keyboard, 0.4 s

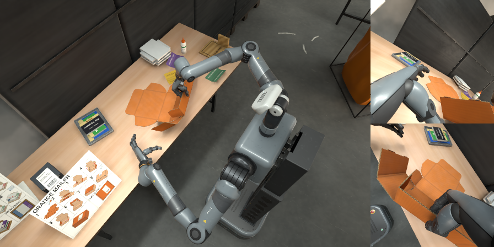R -47 1162 891, 49 86 -12, -84 51 20, 9, tips 17 33 124, 24 58 125, 6 59 125, -14 58 121. L -252 1221 621, 40 28 87, 91 3 -42, 96, tips 17 34 108, 31 -127 109, 6 -128 110, -20 -128 107. Base. Camera 2237, -3 86 51, 100 4 0

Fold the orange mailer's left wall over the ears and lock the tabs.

R> x9 thumb 0 6 0 index 0 -4 0 middle 0 -6 0 ring 0 -4 0
